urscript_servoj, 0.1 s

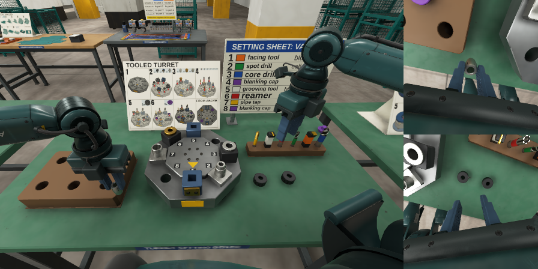R joints 118 83 -105 119 100 -100 27, 352 -373 212, 0 0 -100, 17 -99 0, 36. L joints 102 27 -108 103 -82 76 53, 432 80 118, -1 1 -100, -35 -94 0, 23. Torso joints 387. Base. Head -22 40. Camera 108 -32 505, 71 -28 -64, -37 -93 0
servoj([2.0637, 1.4416, -1.8293, 2.0772, 1.7400, -1.7460, 0.4745]) # right
rq_move(171) # right
servoj([1.7801, 0.4711, -1.8776, 1.7928, -1.4257, 1.3340, 0.9195]) # left
rq_move(202) # left
set_torso([0.387])
set_base([0.000, 0.000, 0.0000])
set_head([-0.3817, 0.7008])

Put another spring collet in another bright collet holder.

servoj([2.0636, 1.4424, -1.8296, 2.0772, 1.7398, -1.7458, 0.4736]) # right
servoj([1.7952, 0.3202, -1.8180, 1.5946, -1.3571, 1.3977, 0.8732]) # left
rq_move(255) # left
set_base([0.000, 0.000, 0.0001])
